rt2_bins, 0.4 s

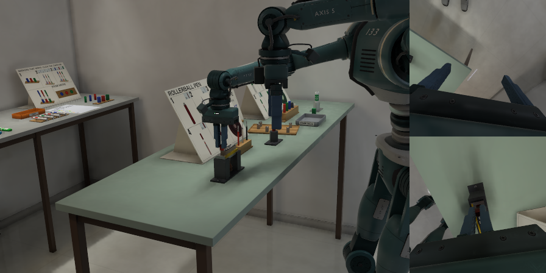R 564 -8 122, 0 0 -100, 91 -41 0, 11. L 419 407 306, 0 0 -100, 0 100 0, 110. Base. Camera 487 1412 543, 9 -96 -27, -100 -8 -4

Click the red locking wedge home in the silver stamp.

0 127 128 120 128 128 128 255 128 128 128 128 128 128 0 128 128 128
